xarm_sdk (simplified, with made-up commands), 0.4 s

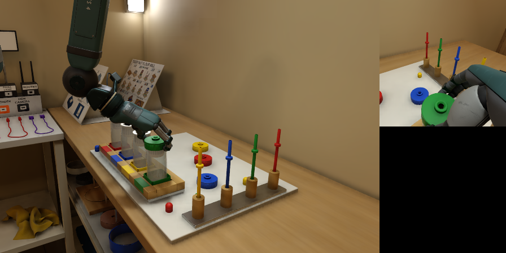R 463 -152 153, 49 26 -83, 48 -88 1, 52, tips 15 13 124, 21 79 125, 4 80 125. Base. Camera 137 -797 418, 53 80 -30, 84 -55 2
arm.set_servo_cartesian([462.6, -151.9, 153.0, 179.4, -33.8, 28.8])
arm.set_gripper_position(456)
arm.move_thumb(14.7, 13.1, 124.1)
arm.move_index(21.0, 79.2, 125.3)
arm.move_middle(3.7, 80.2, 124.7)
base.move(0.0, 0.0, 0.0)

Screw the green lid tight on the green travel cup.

arm.set_servo_cartesian([462.8, -151.6, 152.1, 179.5, -39.4, 24.8])
arm.set_gripper_position(324)
arm.move_thumb(16.9, 27.1, 122.1)
arm.move_index(21.1, 71.1, 124.2)
arm.move_middle(3.7, 74.2, 123.6)
base.move(-0.1, 0.0, 0.0)
